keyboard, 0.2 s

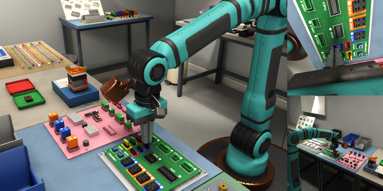R 9 467 650, 0 100 0, -82 0 -58, 4. Camera 512, 0 45 89, 100 0 0

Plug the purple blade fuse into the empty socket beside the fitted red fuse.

> f3 x4
